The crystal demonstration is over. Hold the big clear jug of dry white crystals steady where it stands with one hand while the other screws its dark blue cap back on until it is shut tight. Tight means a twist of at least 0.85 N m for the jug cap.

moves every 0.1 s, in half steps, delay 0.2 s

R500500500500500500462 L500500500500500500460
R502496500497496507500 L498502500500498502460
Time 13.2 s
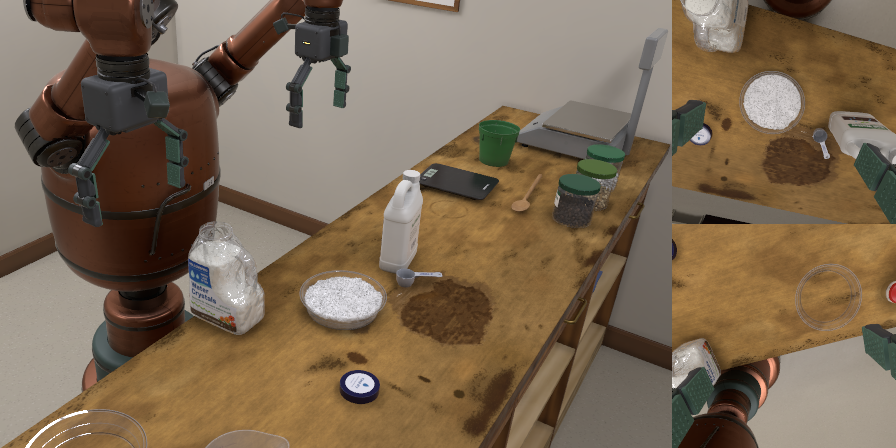C529 R436612462500600500446500416138e419563548 L496617572500600500554500584138e490567657

R504492497495490517500 L496504501499494506460
R509486494488478543500 L494512499498488511460
R514480491484464573500 L492522500495482515460
R522474489481454596500 L489530498496478519460
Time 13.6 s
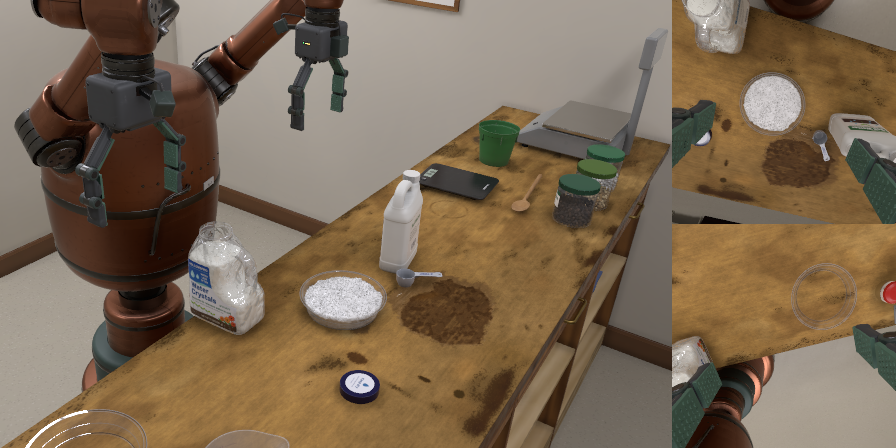C529 R436611461492600498450494414118e421565547 L495617571498600500552501585117e491568657

R526470489482450610500 L489534498494476522460
R530466486485452615500e580606490 L487534497494476522460
R530462486488456619500 L483532495494476522460
R536456485492462620500 L483532495494476522460
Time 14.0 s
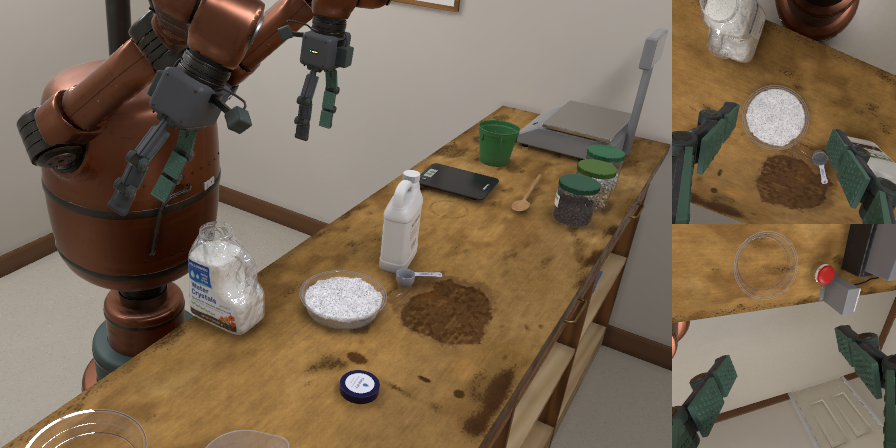C529 R440607459443580479487466407100e434580546 L494623571487599496540509591080e495571660

R542454485497470623500 L485532495496476521463
R551454488503480624500 L489534496494476522500
R555454489505490625500 L487534495497476523500e519522523
R562454492507502625500 L484532493495474524500
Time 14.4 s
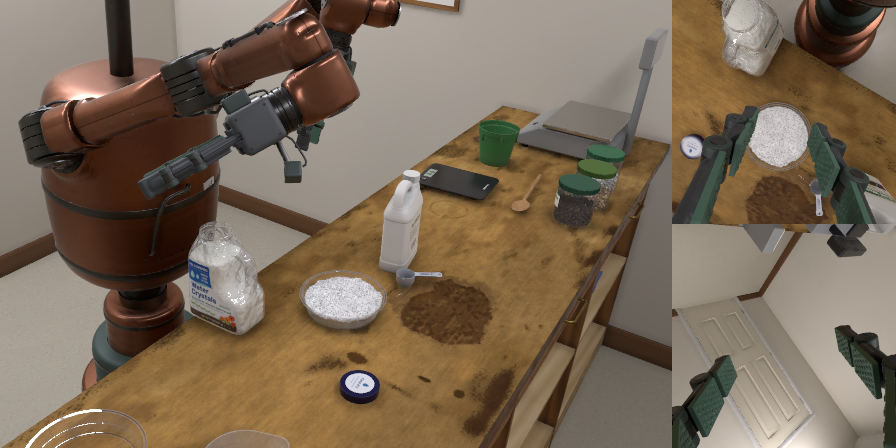C529 R446599457411528463528469409100e444599543 L491628570476597491526515595044e499575663

R568454492507514625500 L484532493494474522500
R573454495508522617500 L487530495496476519500
R573458497505528603500 L489528494495480517500
R571462500502530591500 L491524496495482517500
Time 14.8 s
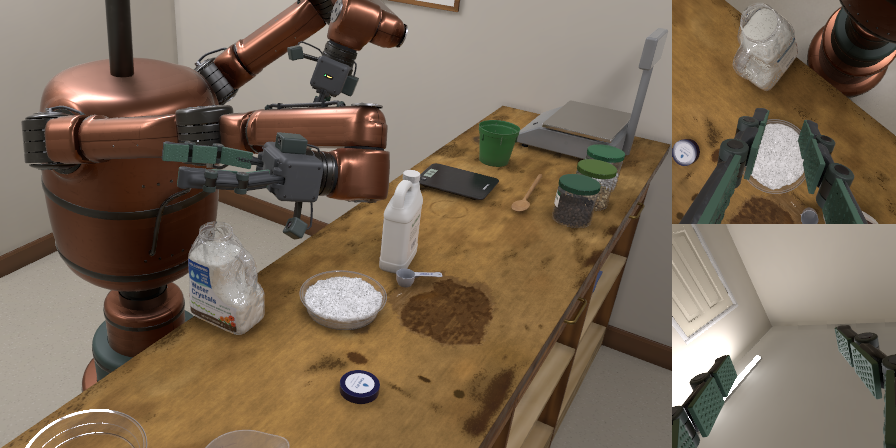C529 R455593455410474465538494408100e447615536 L489633569467593485511520597034e501577666

R555472501500528571500 L491518498497486513500
R539482502498526551500e494546479 L493514497498490511500
R527488503497522535500e498538490 L498510498499492506500
R521492504495518527500e499536494 L498508498499494506500
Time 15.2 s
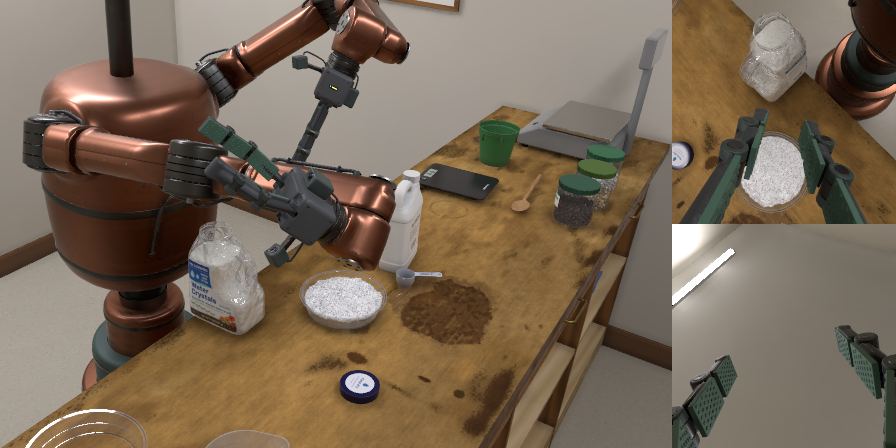C529 R467587455430432478519512403100e444629524 L488637568461590479499522597034e504581670

R523496503496520529500e498540492 L496506499499494504500
R525496503498520529500 L496508499497494505500
R521494502497518525500 L496508499497494505500
R517494503497518523500e494536493 L496508499499494504500
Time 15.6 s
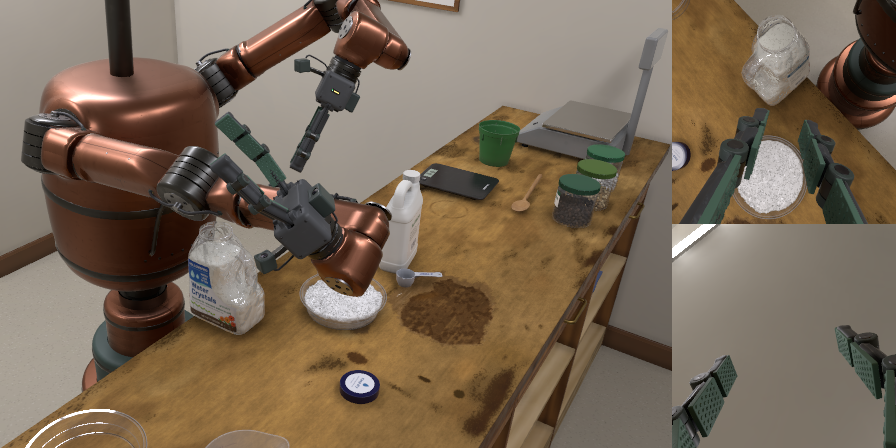C529 R470586456439422486507512401100e443634523 L487639568459588477495523597034e505582670

R518494507495520524500e493540493 L496508501499494506500
R519496514490530529500e488530482 L495510497500492508500
R525498521486540531500e480526471 L495514497498490511500
R526498527481546535500e473546467 L495516497498488511500
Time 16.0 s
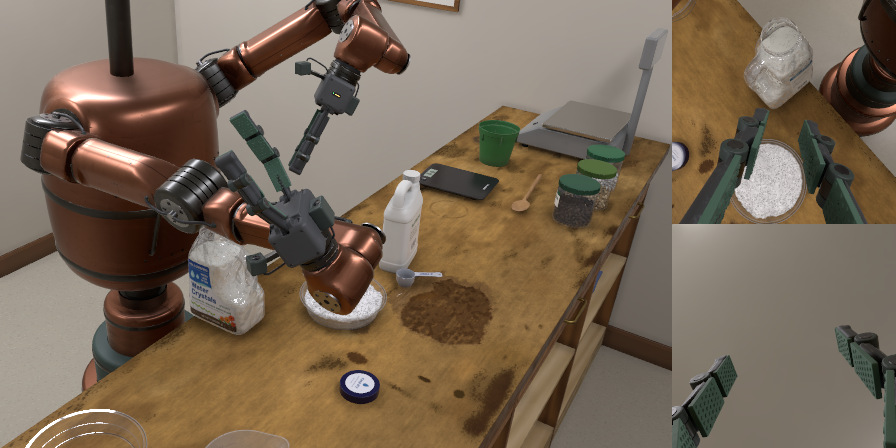C529 R473585456449414495494510401100e442640521 L487640568457587475491523597034e506584672

R532504534477552537500e474550460 L493518497496486511500
R541516539472562541500e467538460 L491520496497484513500
R549530541467568539500e458552453 L491524494497484515500
R556546546461572537500e458536453 L493524495495482517500
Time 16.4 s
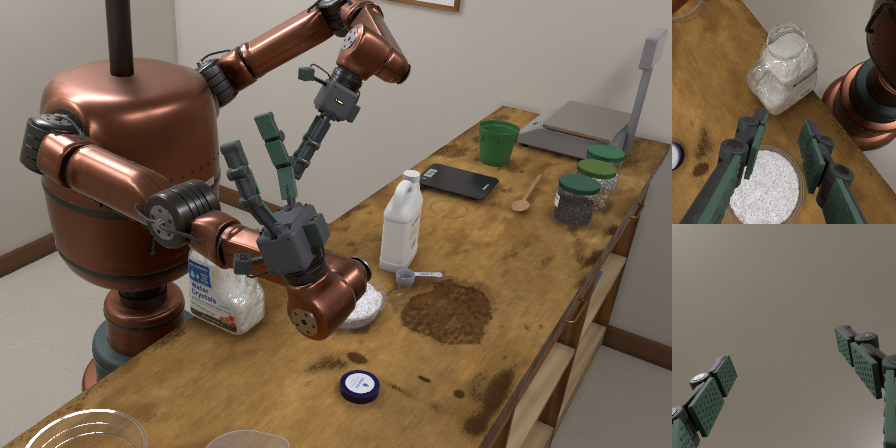C529 R477585461466407514470497405100e439645516 L486643567454584471483524596034e507586673

R561562549454574534500e454542452 L493526493495480517500
R565572550447574531500e452532455 L490526492495480517500
R564580552442572524500e459518461 L491526494495480517500
R564584554436570517500e452522457 L491526494495480517500
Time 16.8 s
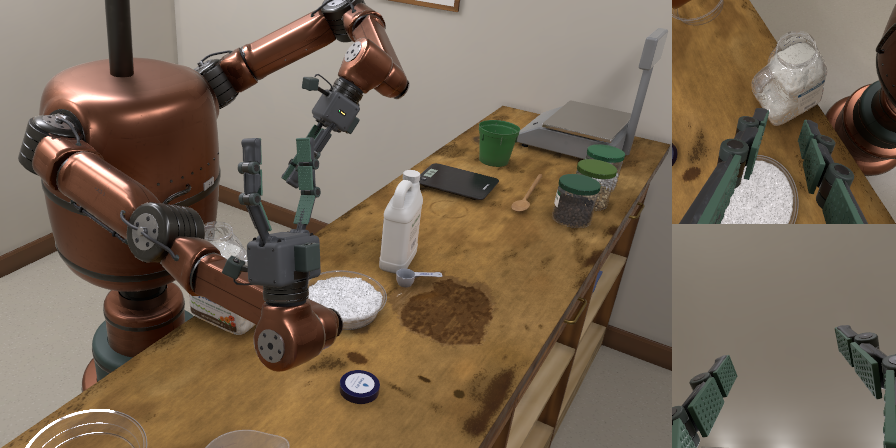C529 R488594469500411545435465432100e431652508 L485647566449578463470523592034e510590678

R560588553433562510500 L493526493495480517500
R555590550427556505500e465498468 L493526493495480517500
R550594547427548501500e470492471 L493524493495480517500
R543592542424540497500e481482479 L493524493495482515500
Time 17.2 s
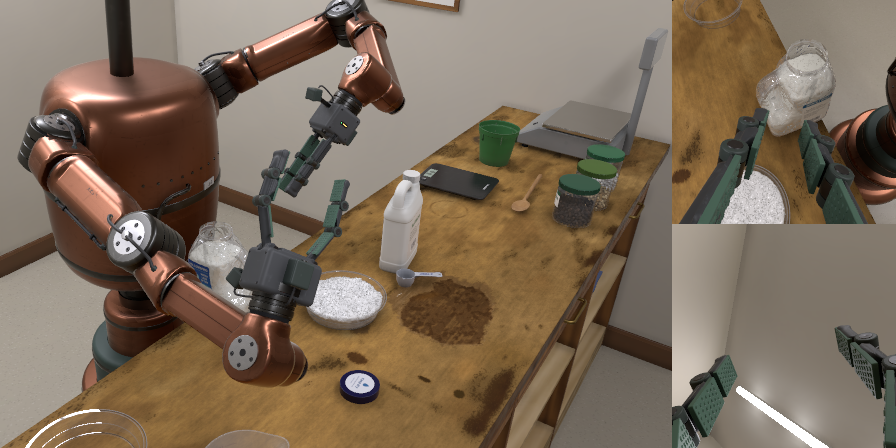C529 R498609478528433568421443477100e425654502 L483652565446572456457522588034e512594681

R539594539423534495500e474484475 L493524493497482515500
R534594538421526494500 L493524493497482515500
R530596537417518492500 L495524495497480517500
R526600538411512492500e484466483 L493526493495480517500
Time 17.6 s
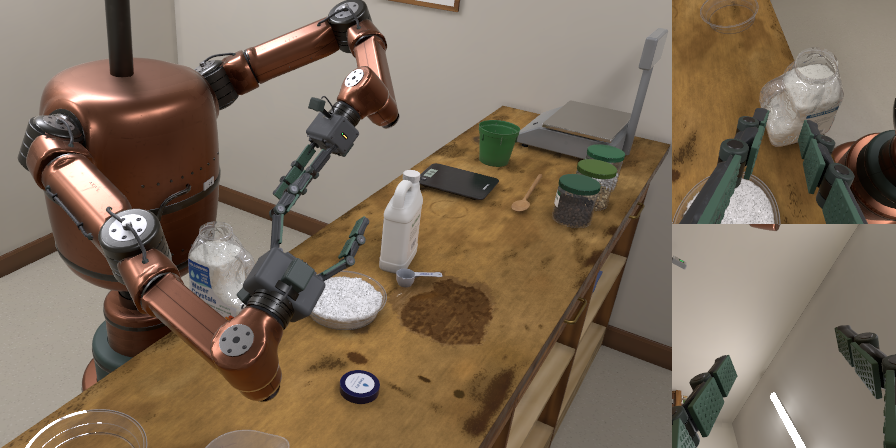C529 R504622483542460582419443514100e422653499 L482655564445567450448520583034e513598684

R522604536408502488500e501460494 L493526493495480517500
R519606533405494487500e489452486 L493528493495480517500
R514614530400484488500e513450505 L492528491495478517500
R516620527393474487500e509438504 L494530491494478520500
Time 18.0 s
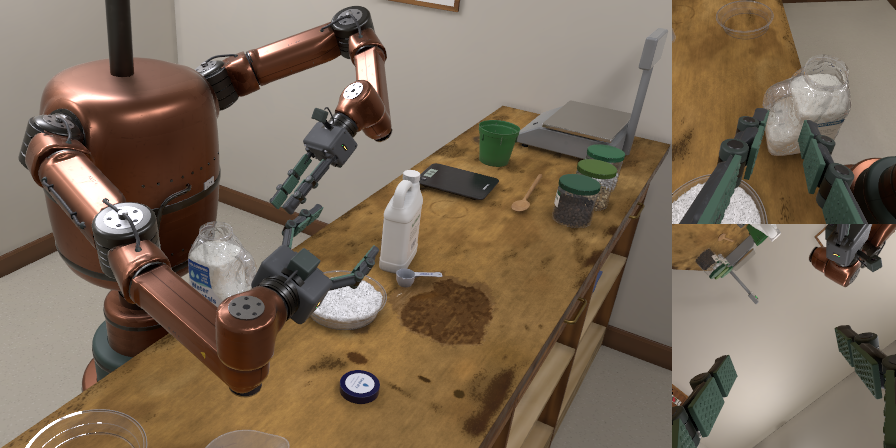C529 R509641490546505589417465544100e420647497 L481660562445560441436515575034e515604687

R517624523392464489500e523440522 L492532491494476520500
R520628516388454492500 L494532491494476522500
R522632510386446493500 L492532491494476522500
R525624503393442495500 L492534491494476522500
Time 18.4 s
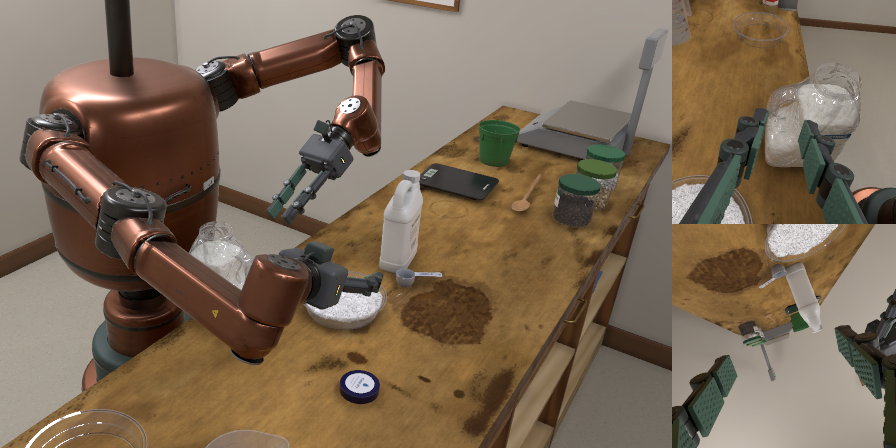C529 R512660494533553578408498540100e423637499 L480665560447552433425509566034e517610691

R528620498398436498500 L492534491496478519500
R531618494400432502500 L492534489497480515500
R533612491409434504500 L492530491498486511500
R533602491418436507500 L492528491
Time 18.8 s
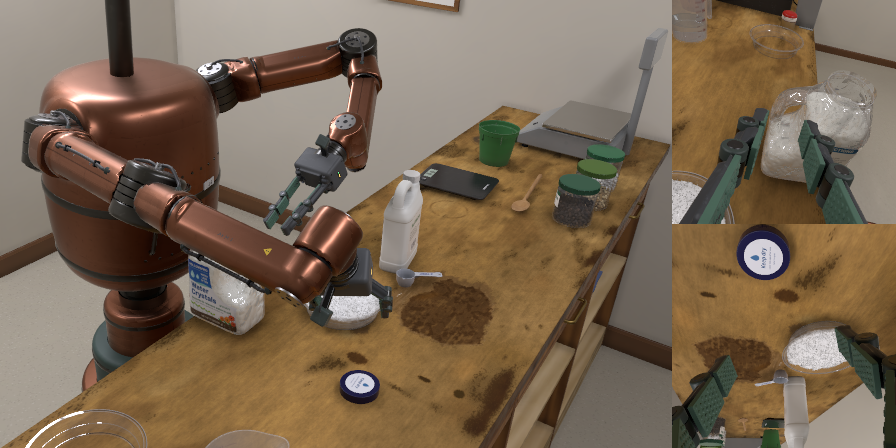C529 R516681495512589543401513502100e430629506 L479671559451544425417502556034e518619694

R527580492434448507500 L494522493
R522556496452462506500 L494518493
R514534497472478502500
hold
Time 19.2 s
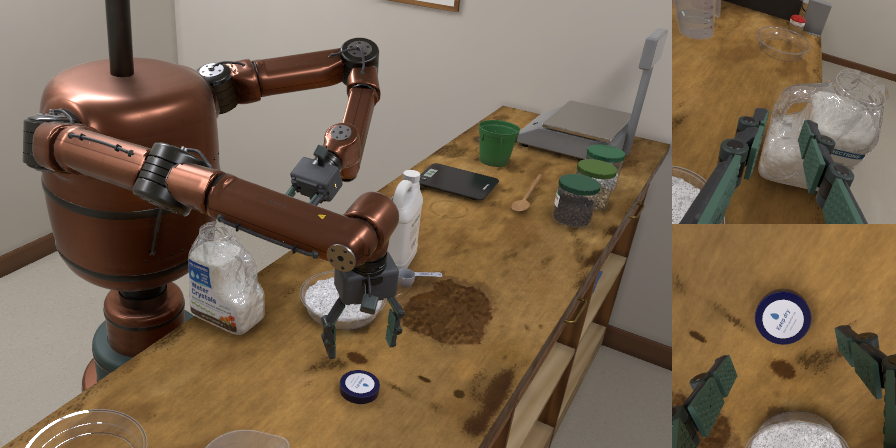C529 R521696493500600506406502466100e437626514 L478675558452543423415500553034e519624693

R502506500496496499500
hold
hold
hold
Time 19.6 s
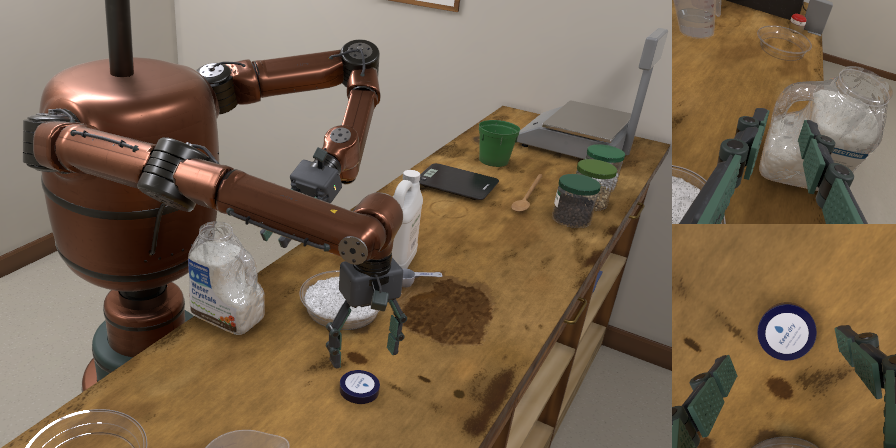C529 R522698493500600500408500462100e437625515 L477676557452543423415500553034e519625693

R496508503500500500488 L494510493
R494520501 L488522482
R494538501 L478536464498502500500
R496552499 L471542449
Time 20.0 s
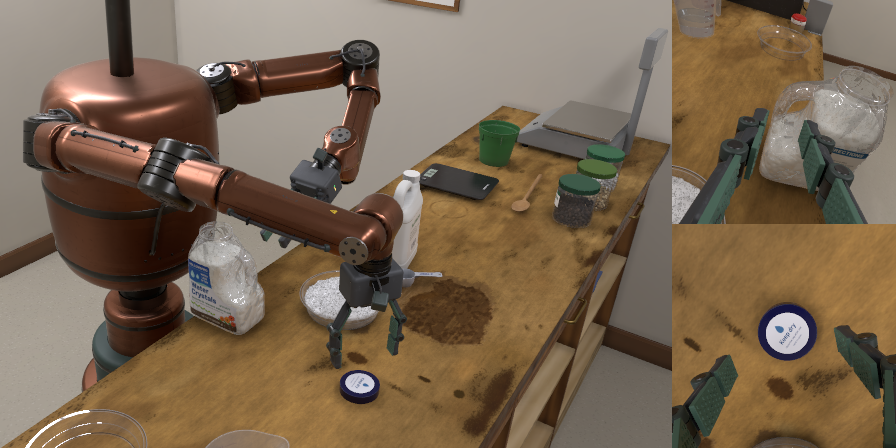C529 R522698493500600500408500462096e438626515 L477676557452543423415500553034e519625693

R496560501 L462544436
R496562501 L460540435
R498554500 L461534441
R498546500 L468528451
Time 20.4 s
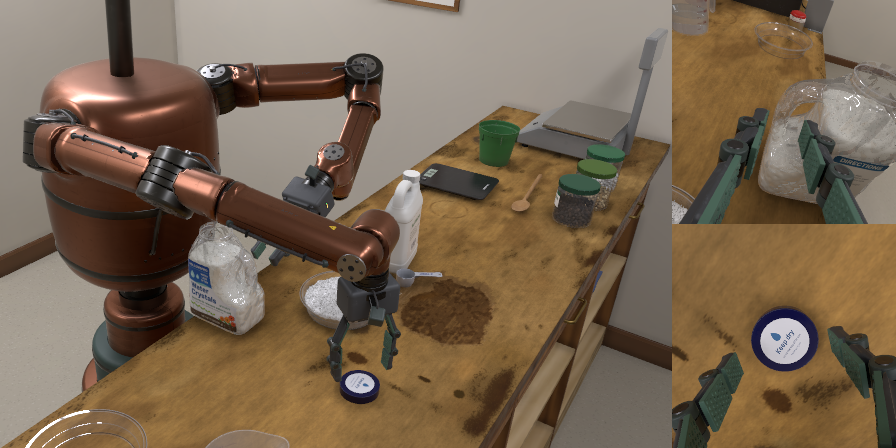C529 R521708493500600500408500462088e437630514 L472684547451542424416500554034e522633681

R500532500500500500500 L477520466
R498522500 L485512477
L491506487
hold
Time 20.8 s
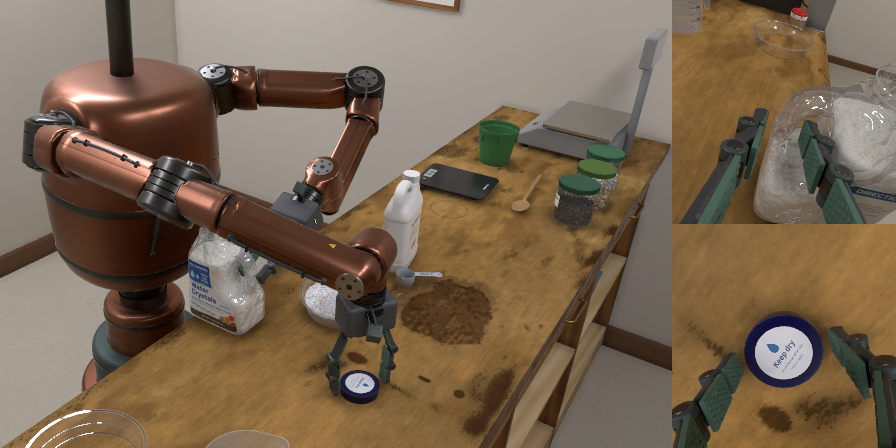C529 R521715493500600500408500462088e437634514 L467688540451542423416500554034e523637673

hold
hold
R500500500500500500460 L498500500500500500466
R500500500500500500460
R500500500500500500460
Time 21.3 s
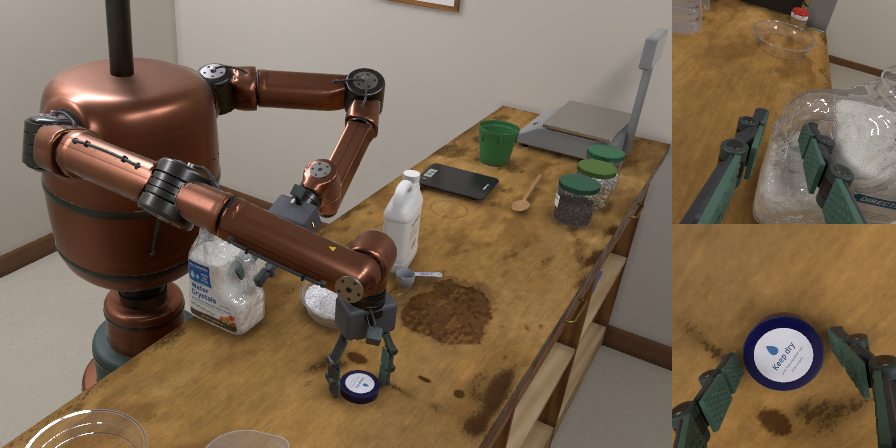C529 R521715493500600500408500462088e437634514 L467688540452542423416500554034e523637672

R500498500500500500460
R500498500500500500460
R500498500500500500490
R498500502500500500490
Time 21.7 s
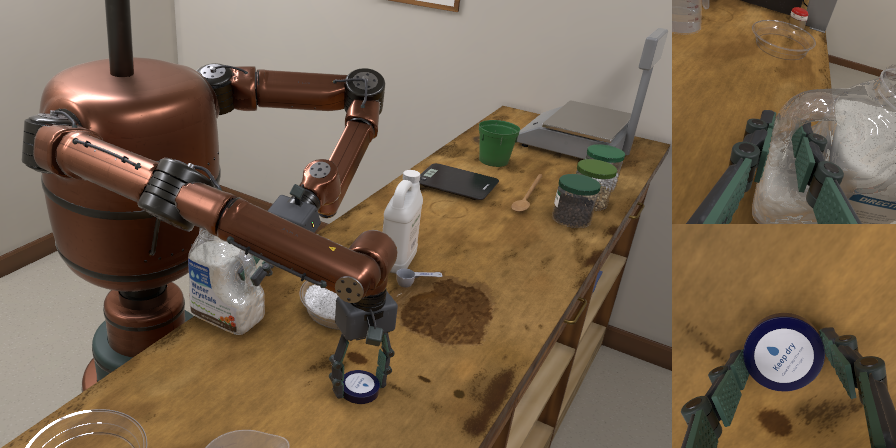C529 R521715493500600500408500462073e438634514 L467689540451542423416500554021e523637672

R498500502500500500490
hold
hold
hold
